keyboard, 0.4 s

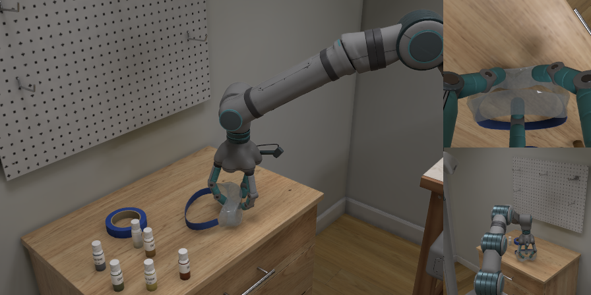R 17 724 1113, -3 100 3, -49 1 -87, 45, tips 0 -28 178, 29 16 177, -31 19 179. Camera 777, -2 45 89, 100 4 0

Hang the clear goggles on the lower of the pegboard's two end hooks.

> r26 w2 x16 index 0 2 2 middle -1 -2 1
